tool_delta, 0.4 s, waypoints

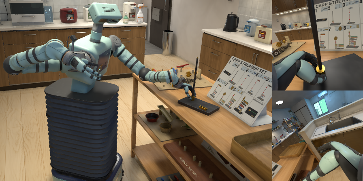R -150 389 1128, 85 39 35, 28 21 -94, 81, tips 13 -10 103, 18 89 104, 3 90 105. L 369 694 1568, 47 80 -36, -61 1 -79, 29, tips 13 -19 104, 21 -61 106, 6 -59 104. Base. Camera 732, 1 39 92, 100 -3 0

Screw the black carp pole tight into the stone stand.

R500501500 L500500502500500500496t500497500i499504500m500502501 B500500500
